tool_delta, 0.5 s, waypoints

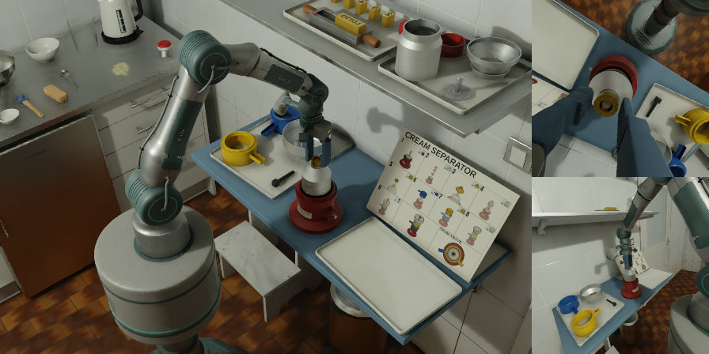R 89 1206 1433, 0 100 1, -78 0 63, 43. Base. Camera 1449, -3 67 74, 100 4 0

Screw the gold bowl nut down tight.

R519488499500501369500 B500500500
